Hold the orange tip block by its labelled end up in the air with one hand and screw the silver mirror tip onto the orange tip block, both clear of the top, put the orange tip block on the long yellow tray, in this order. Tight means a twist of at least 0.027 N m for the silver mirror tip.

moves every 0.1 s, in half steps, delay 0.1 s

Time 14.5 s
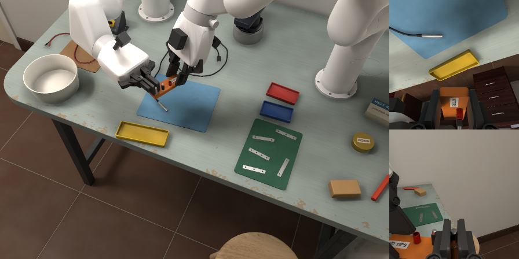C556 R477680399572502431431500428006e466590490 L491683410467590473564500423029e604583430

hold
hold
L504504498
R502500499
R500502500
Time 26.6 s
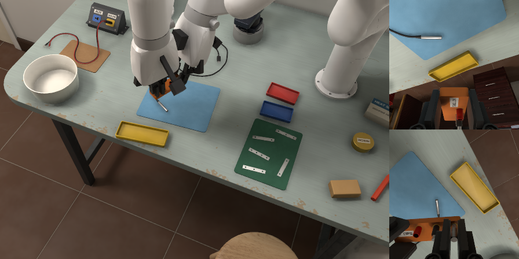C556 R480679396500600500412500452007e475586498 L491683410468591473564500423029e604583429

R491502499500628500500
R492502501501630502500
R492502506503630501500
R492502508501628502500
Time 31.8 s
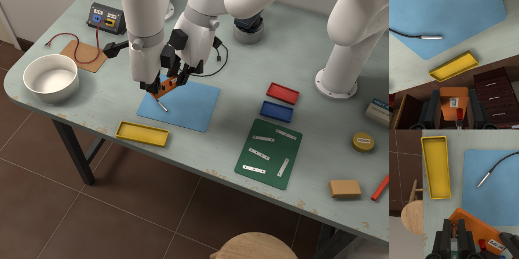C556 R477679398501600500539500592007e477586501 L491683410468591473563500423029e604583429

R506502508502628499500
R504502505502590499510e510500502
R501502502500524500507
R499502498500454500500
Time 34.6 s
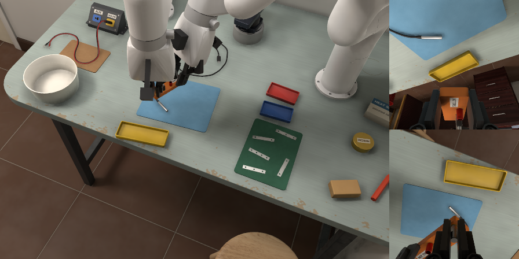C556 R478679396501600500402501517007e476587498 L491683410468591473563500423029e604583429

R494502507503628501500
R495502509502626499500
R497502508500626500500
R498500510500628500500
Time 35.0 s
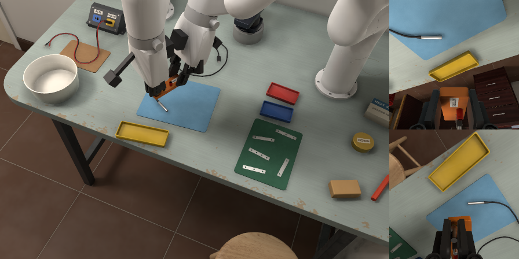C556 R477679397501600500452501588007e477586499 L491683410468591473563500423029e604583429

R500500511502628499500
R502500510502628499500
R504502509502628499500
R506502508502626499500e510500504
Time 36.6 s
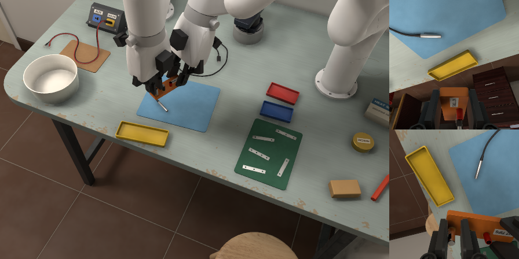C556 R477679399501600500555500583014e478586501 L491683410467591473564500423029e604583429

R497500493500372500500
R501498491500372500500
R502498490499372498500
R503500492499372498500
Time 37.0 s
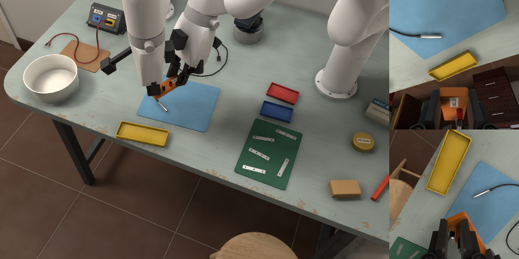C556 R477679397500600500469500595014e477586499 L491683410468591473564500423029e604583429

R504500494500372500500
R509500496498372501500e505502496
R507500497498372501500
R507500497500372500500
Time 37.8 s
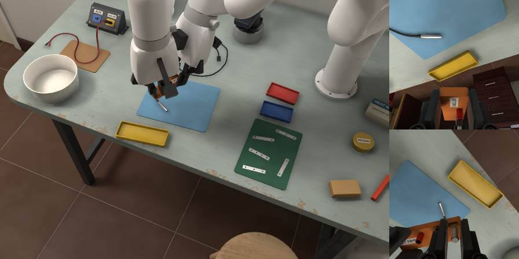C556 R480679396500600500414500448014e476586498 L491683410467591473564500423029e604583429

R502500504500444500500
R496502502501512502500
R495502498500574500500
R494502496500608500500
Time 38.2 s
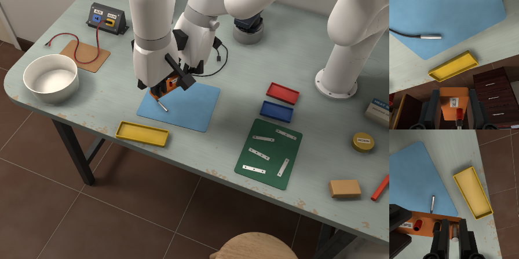C556 R480679396500600500430500428008e475586499 L491683410468591473564500423029e604583429

R495502498502624499500
R493500499502628499500
R492500501500628500500e512500502
R493500503501628502500
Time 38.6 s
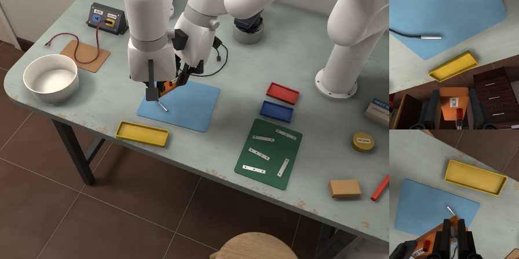C556 R479679396501600500400501506007e476587498 L491683410468591473564500423029e604583429

R493502505501628502500
R494502507500630500500
R495502509500628500500
R497500508502628499500
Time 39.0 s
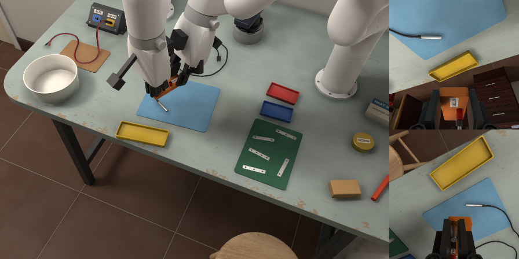C556 R477679397500600499443501582007e477586499 L491683410468591473563500423029e604583429

R498500510502628499500
R499500509502626499500
R502502510502628499500
R504502509503630501500
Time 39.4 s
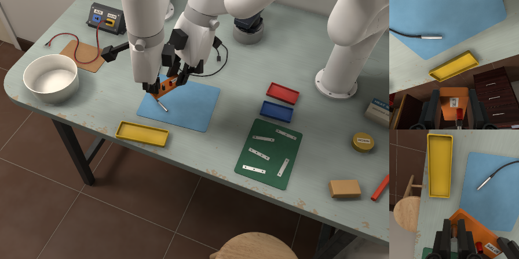C556 R477679398501600500528500596007e477586500 L491683410468591473564500423029e604583429

R506502508503628501500
R507502506502618499510e510500504
R503500503500558500507
R500500500500488500500
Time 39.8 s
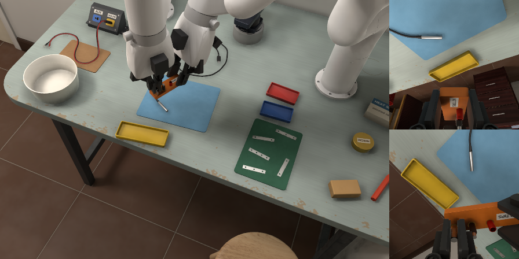C556 R478679399501600500590499543009e478586501 L491683410468591473564500423029e604583429

R497500497500426500500
R496500495500390500500
R497500493500374500500
R496496491499370498500
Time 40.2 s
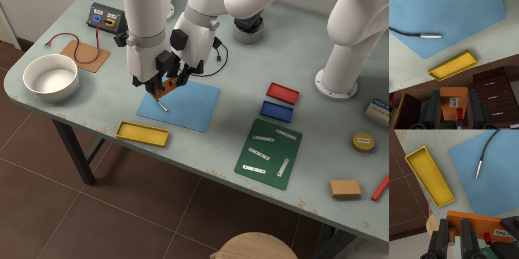C556 R477679399500600500556500583014e478586501 L491683410467591473564500423029e604583429

R499500492500370500500
R499498492498370501500
R503500492500372500500
R502498490499372498500
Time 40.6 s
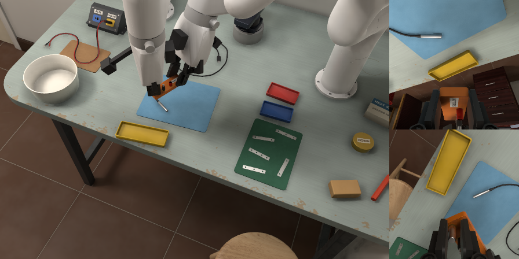C556 R477679397500600500469500595014e477586499 L491683410467591473564500423029e604583429

R505500491499372498500
R507500495500374500500
R507500497498372501500e504500498
R508500499498372501500
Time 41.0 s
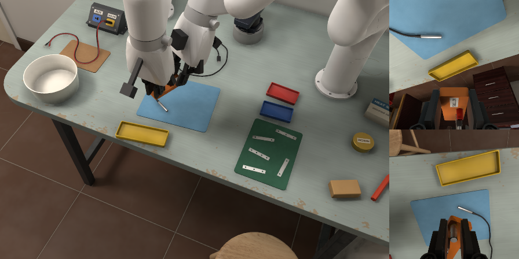C556 R478679396500600500406500535014e476587498 L491683410468591473564500423029e604583429

R507500501500372500500
R508500503500372500500
R508498503499370498500
R506500504500384500486
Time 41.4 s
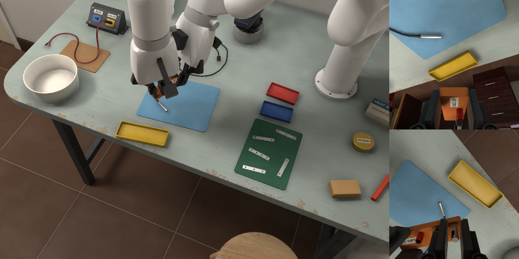C556 R480679396500600500414500449014e476586498 L491683410468591473564500423029e604583429

R503500503500442500500
R500502500500512500500
R495502498500572500500
R494502496502606499500
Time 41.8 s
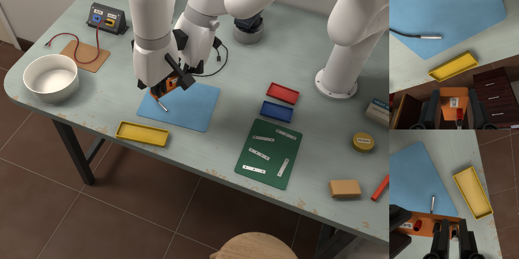C556 R480679396500600500430500429007e475586499 L491683410468591473564500423029e604583429

R493502499502624499500
R493500499500628500500
R492502501501630502500e510500502
R493502503500628500500e512500502
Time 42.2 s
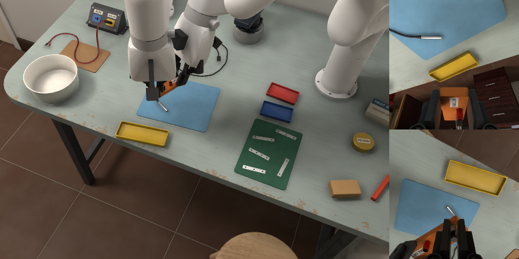C556 R479679396501600500400501506006e476586498 L491683410468591473564500423029e604583429

R493502505502628499500
R494500507502628499500
R497500508503628501500
R498500510501626502500
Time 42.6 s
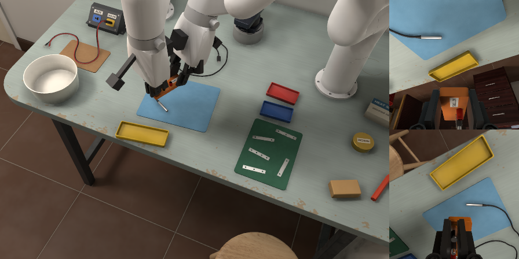C556 R477679396501600500443501582006e477586499 L491683410468591473564500423029e604583429

R498502510501628502500
R500502511502628499500
R502502510502626499500
R504500509502618499500
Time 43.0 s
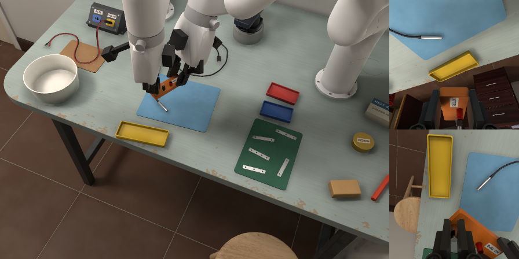C556 R477679398500600500528500596006e477586500 L491683410468591473563500423029e604583429

R502500506500578500500
hold
hold
R500502500502500499500
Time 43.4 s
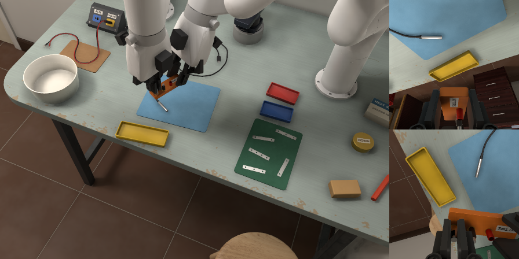C556 R477679399500600499568500574006e477585501 L491683410468591473563500423029e604583429

hold
hold
L499500498500498500515
hold
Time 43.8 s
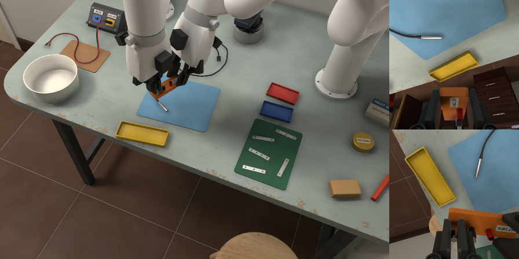C556 R477679399500600500568500573006e477586501 L491683410468591473563500423029e604583429

hold
R500498500
hold
hold
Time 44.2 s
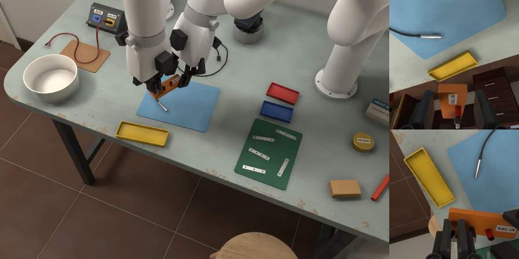C556 R477679399500600500568499574006e478586501 L491683410468591473564500423045e604583429

L502498504
L504492505
L513484505502500499500
L526478505503498497500e539504464
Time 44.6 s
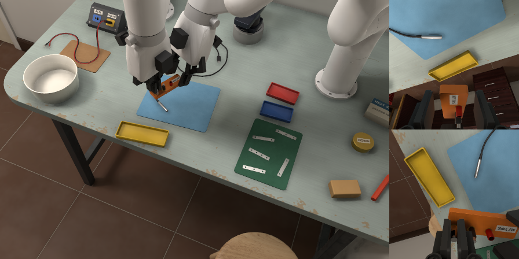C556 R477679399500600500568500574006e477586501 L492682410468591473564500423045e605583429

R499502498500494500500 L543476500506496493500e551508455
R499504498500486500500 L558478489512492486500
R500510496500470500500 L571482468518486482500
R499514492500452500500 L578484459522482476500
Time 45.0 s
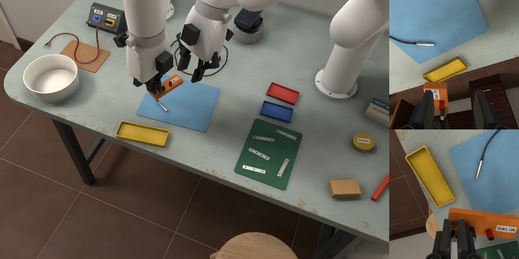C556 R477680399500600500563500578006e478586501 L501677409474594477567500426045e614584420

R498522490500434500500 L575486445525480472500e536518466
R499524487500422500500e513508484 L562486440530478473500e513510479
R497528488500414500500e514510481 L547488442529480475500e497504488
R501528487499410498500 L532492457520486481500
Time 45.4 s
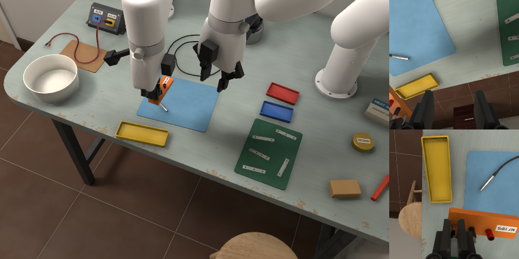C556 R477684397500600501519499598006e479587498 L515675398492599493577501436045e623588411

R497526486497410499500 L518494475512492486500
R497528486500410500500
R499528487500410500500 L502498495
R498528486500410500500
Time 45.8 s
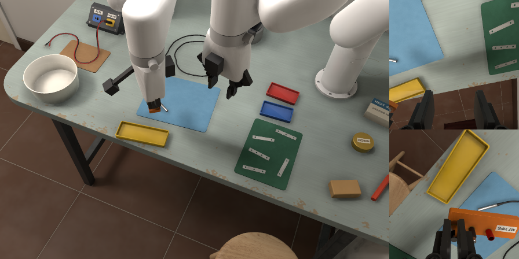C556 R477690394500600501457499590006e480589493 L518673394500600500580500440045e621588410

R497526486497412499500
R497528486499410498500
R497532488500416500500
R498536490500426500500
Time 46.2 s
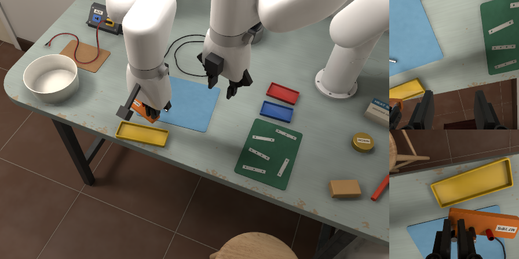C556 R476696391500600501412500548006e480591489 L518673394500600500580500440045e621588410

R501538491498442501500
R498540494500458500500
R501536497500476500500
R497528499
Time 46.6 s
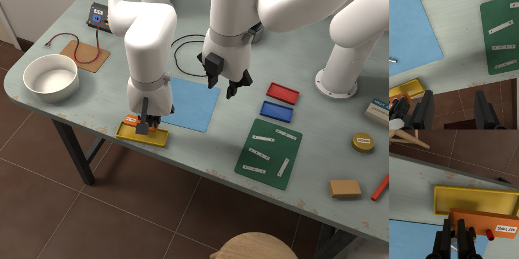C556 R476704390500600501401500512006e480594484 L518673394500600500580500440045e621588410

R499516498497498499500
hold
hold
hold
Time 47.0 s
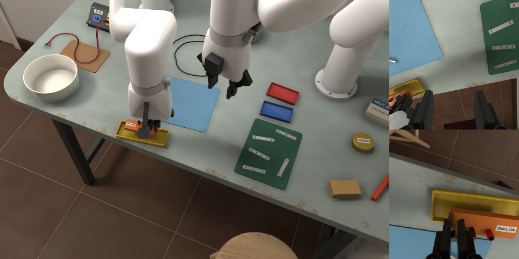C556 R476707390500600500401500510006e480595483 L518673394500600500580500440045e621588410

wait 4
R499498498
hold
hold
hold
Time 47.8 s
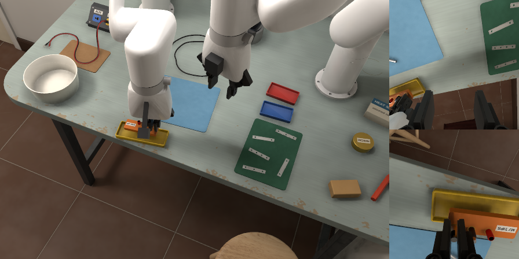C556 R476706389500600500401500510006e480595483 L518673394500600500580500440045e621588410

hold
R500510500500498500500
R502522499
R501532502e511512485
R500530500500498500500
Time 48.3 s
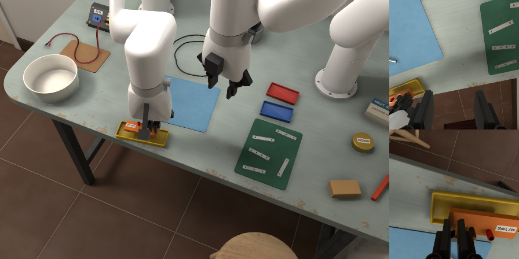C556 R476708389500600500400500510006e480596482 L518673394500600500580500440045e621588410

R499524498
R500516500
hold
hold
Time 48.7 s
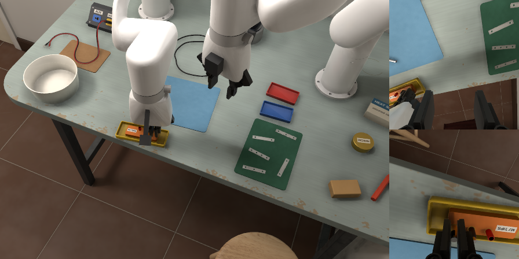C556 R476713389500600500400500509006e481597479 L518673394500600500580500440045e621588410

hold
R500502500
R500504500
R500500500
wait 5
R500500500500500500510
R500500500500500500508
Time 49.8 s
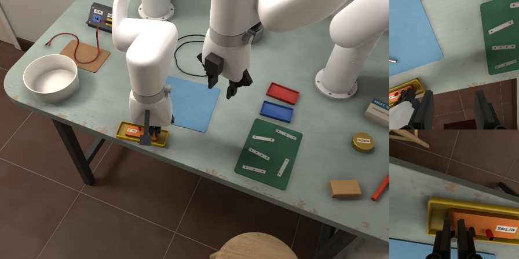C556 R476713389500600500400500509006e481597479 L518673394500600500580500440045e621588410

hold
hold
hold
R500496500
R500490500500500500509
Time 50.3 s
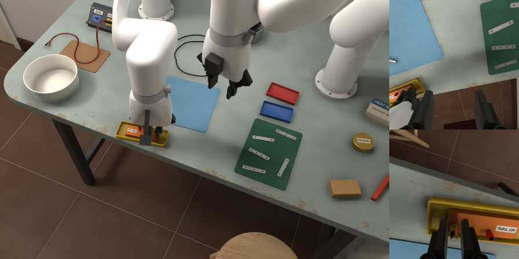C556 R476713389500600500400500509014e481597479 L518673394500600500580500440045e621588410

R502476499
R502464499500500500520
R502448499
R497438499500500500513
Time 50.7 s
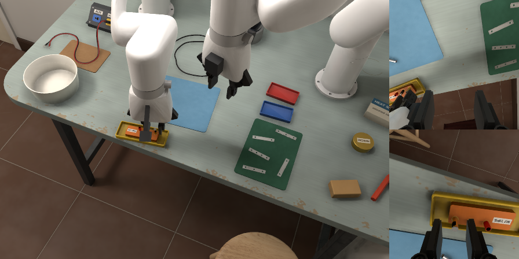C556 R476708389500600500400500509031e481596481 L518673394500600500580500440045e621588410

R497434499
R500434500
R503444501
R500458500
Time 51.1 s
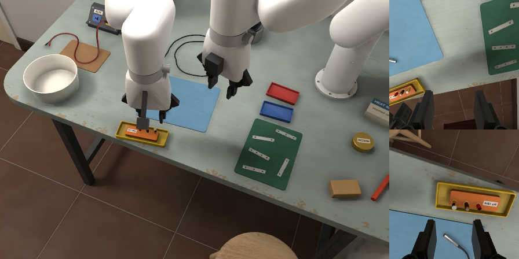C556 R476695389500600499400500508040e479592487 L518673394500600500580500440045e621588410

R498480501
hold
hold
hold
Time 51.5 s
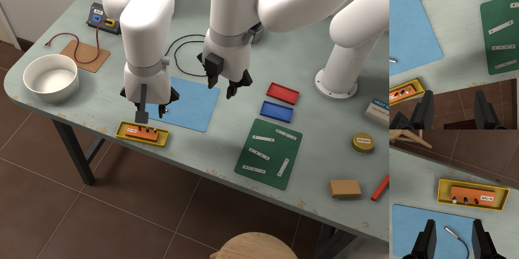C556 R476691389500600500400500509040e478591489 L518673394500600500580500440045e621588410

hold
hold
hold
hold
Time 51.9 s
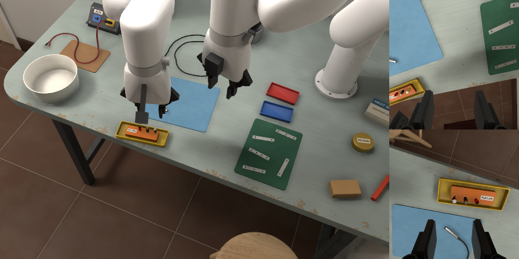C556 R476691389500600500400500509040e478591489 L518673394500600500580500440045e621588410

hold
hold
hold
hold
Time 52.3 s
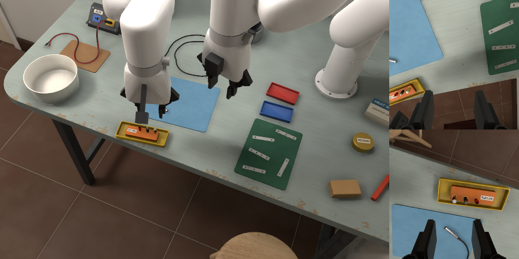C556 R476691389500600500400500509040e478591489 L518673394500600500580500440045e621588410

done
